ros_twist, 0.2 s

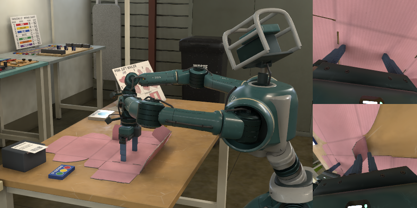R 620 -85 66, 1 42 -91, 5 -91 -42, 17. L 518 91 15, 1 0 -100, 2 -100 0, 110. Base. Camera -152 1648 660, 33 -91 -25, -94 -34 1

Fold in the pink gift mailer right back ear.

right_twist: {linear: {x: -0.006, y: 0.118, z: -0.057}, angular: {x: 0.67, y: 0.09, z: 0.01}}
right_gripper: {position: 0.017}
left_twist: {linear: {x: 0.000, y: 0.000, z: 0.000}, angular: {x: 0.00, y: 0.00, z: 0.00}}
left_gripper: {position: 0.110}
cmd_vel: {linear: {x: 0.000, y: 0.000}, angular: {z: 0.00}}
